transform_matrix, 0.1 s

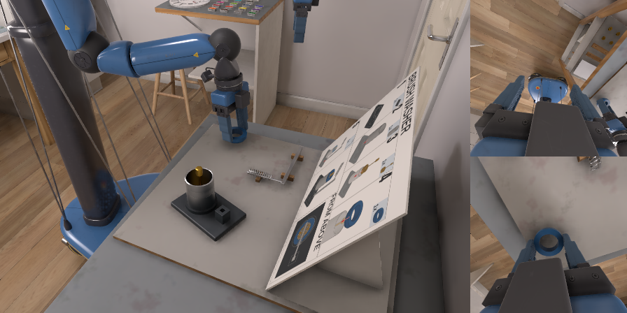R 478 -216 42, 12 -7 -99, -50 -87 0, 56. L 632 87 201, 0 0 -100, 0 -100 0, 94. Base. Camera 567 -976 567, -9 78 -62, 99 11 0
right matrix: 0.857 -0.501 0.117 0.478 -0.496 -0.865 -0.071 -0.216 0.136 0.003 -0.991 0.042; gripper: 0.056
left matrix: 1.000 0.000 -0.001 0.632 0.000 -1.000 0.000 0.087 -0.001 0.000 -1.000 0.201; gripper: 0.094
base: 0.000 0.000 0.000

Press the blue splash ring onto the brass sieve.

right matrix: 0.857 -0.502 0.115 0.475 -0.497 -0.865 -0.071 -0.235 0.135 0.004 -0.991 0.073; gripper: 0.042
left matrix: 1.000 0.000 0.000 0.632 0.000 -1.000 0.000 0.087 0.000 0.000 -1.000 0.201
